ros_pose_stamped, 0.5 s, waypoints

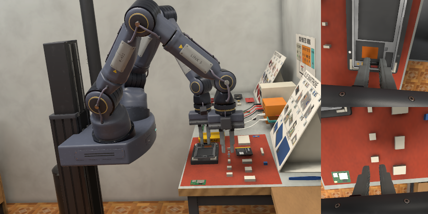R 477 -272 871, 0 0 -100, 100 -1 0, 16. L 389 -15 816, 0 0 -100, -100 1 0, 15. Base. Camera 486 -1441 1286, -18 96 -22, 98 16 -10
right_pose: {position: {x: 0.4768, y: -0.2724, z: 0.8708}, orientation: {x: 0.711, y: 0.704, z: 0.001, w: 0.001}}
right_gripper: {position: 0.0159}
left_pose: {position: {x: 0.3889, y: -0.0151, z: 0.8163}, orientation: {x: -0.705, y: 0.709, z: 0.001, w: 0.000}}
left_gripper: {position: 0.0150}
base: {forward: 0.0000, left: 0.0000, turn_left: 0.000}

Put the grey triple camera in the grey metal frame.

right_pose: {position: {x: 0.4771, y: -0.2724, z: 0.8705}, orientation: {x: 0.711, y: 0.704, z: 0.001, w: 0.001}}
left_pose: {position: {x: 0.3896, y: -0.0151, z: 0.8126}, orientation: {x: -0.705, y: 0.709, z: 0.000, w: 0.004}}
left_gripper: {position: 0.0255}
base: {forward: 0.0000, left: 0.0001, turn_left: 0.000}
